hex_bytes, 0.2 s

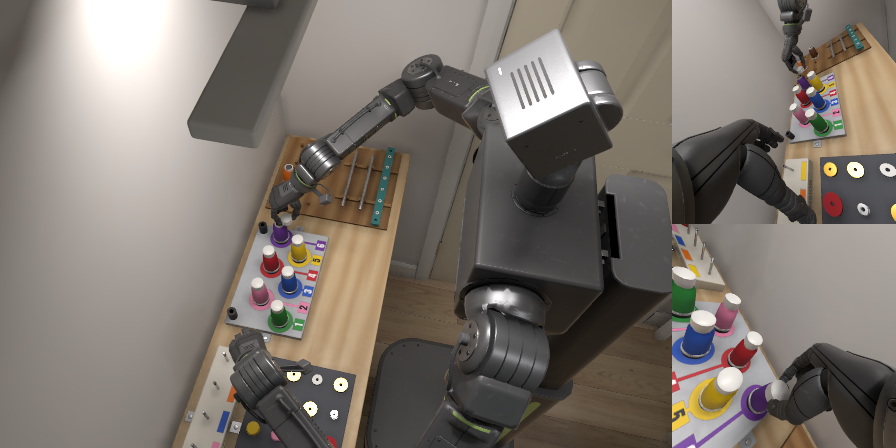R -120 1081 740, 1 100 0, -97 1 -22, 12, tips 13 22 104, 13 56 105, 5 38 53, -9 35 47, -18 35 43. L -144 1005 354, 0 100 0, 39 0 -92, 81, tips 13 10 103, 18 -89 104, 3 -89 105, -11 -90 102, -24 -88 86. Base. Camera 1201, 0 83 56, 100 0 0

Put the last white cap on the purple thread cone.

7BC87D7FD7F3802814FFF800800800800800800800800800800800800800800800800800800800800800000800800800800800800800800800800800800800800800800800800
